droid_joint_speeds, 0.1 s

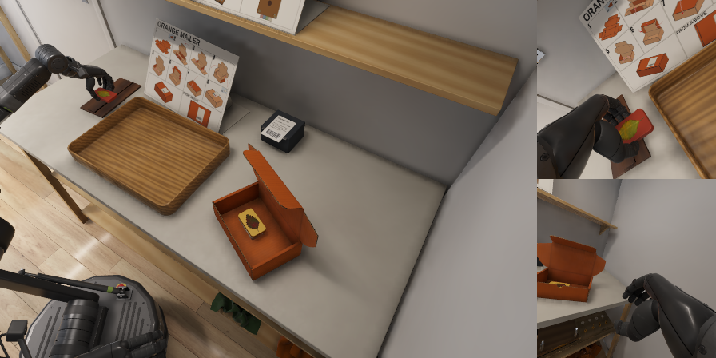R joints 53 76 -72 130 4 -30 97, 458 -199 203, 43 45 -79, 86 6 50, 42, tips 15 19 124, 21 75 125, 4 76 125, -12 76 122, -27 78 109. L joints -40 30 73 107 44 -75 14, 103 697 97, -1 0 -100, -53 -85 0, 45, tips 16 -18 124, 21 -78 125, 4 -77 125, -12 -77 122, -27 -75 109. Torso joints 307. Base. Camera 678 -361 894, 3 62 -78, 100 -4 1

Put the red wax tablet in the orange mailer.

[0.00, 0.00, 0.00, 0.00, 0.00, 0.00, 0.00, 0.56, 0.000, 0.000, 0.000, 0.000, 0.000, 0.000, 0.000, 0.000, 0.000, 0.000, 0.000, 0.000, 0.000, 0.000, 0.000, 0.19, 0.14, -0.41, 0.38, -0.14, -0.15, 0.29, 0.69, 0.000, 0.000, 0.000, 0.000, 0.000, 0.000, 0.000, 0.000, 0.000, 0.000, 0.000, 0.000, 0.000, 0.000, 0.000, 0.000, 0.000, 0.000, 0.00]
